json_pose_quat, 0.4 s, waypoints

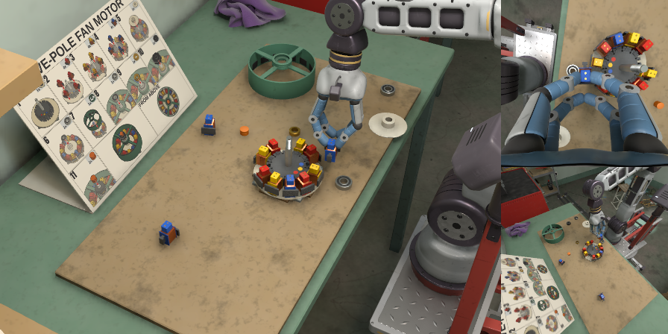R 584 61 121, -6 26 -96, 97 22 0, 9, tips 19 -10 147, 18 14 146, -18 5 144, -18 -7 144. Base. Camera 240 1013 1005, 35 -63 -70, -88 -48 -1
{"arm": {"position": [0.584, 0.061, 0.121], "rotation": [0.104, -0.617, -0.775, -0.083], "gripper": 0.009, "thumb": [0.019, -0.010, 0.147], "index": [0.018, 0.014, 0.146], "middle": [-0.018, 0.005, 0.144], "ring": [-0.018, -0.007, 0.144]}, "base": [0.000, 0.000, 0.000]}

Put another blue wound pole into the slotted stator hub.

{"arm": {"position": [0.678, 0.039, 0.127], "rotation": [0.113, -0.515, -0.847, -0.069], "gripper": 0.000, "thumb": [0.019, 0.001, 0.142], "index": [0.018, -0.002, 0.140], "middle": [-0.018, -0.002, 0.140], "ring": [-0.018, 0.001, 0.140]}}
